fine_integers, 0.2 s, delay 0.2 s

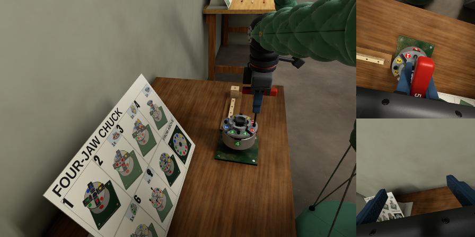R 551 -456 1308, 94 16 -29, 4 -93 -37, 110. L 530 -36 995, 0 0 -100, 23 97 0, 15. Camera 711 543 1416, 6 -79 -61, -100 -2 -8
55125,-45632,130797,-22766,2585,-16248,11000,53033,-3632,99510,3652,31168,-46,1477

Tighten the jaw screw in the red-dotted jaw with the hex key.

55169,-45619,130769,-22771,2578,-16257,11000,53023,-3695,99384,17628,25983,-16,30
